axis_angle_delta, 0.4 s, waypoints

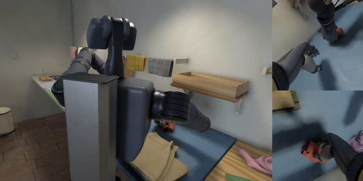R 539 -190 35, 24 -73 -64, 13 68 -72, 22, tips 16 28 126, 22 65 126, 4 64 126, -13 63 122, -30 62 111. L 551 15 103, 11 -14 -98, -59 79 -18, 40, tips 15 -19 124, 21 -74 126, 4 -74 125, -12 -75 122, -28 -77 109. Base. Camera -454 -217 556, 93 24 -27, 27 -96 5

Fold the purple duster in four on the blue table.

right position: -0.1 -0.3 0.4; gripper: 5.3; thumb: 0.0 -1.6 -0.2; index: -0.1 1.6 -0.1; middle: 0.0 1.6 0.0; ring: 0.0 1.7 -0.1; little: 0.2 2.0 -0.2
left position: 0.0 0.0 0.0; gripper: 4.0; thumb: 0.0 0.0 0.0; index: 0.0 0.0 0.0; middle: 0.0 0.0 0.0; ring: 0.0 -0.1 0.0; little: 0.0 0.0 0.0
base: 0.0 0.0 0.0
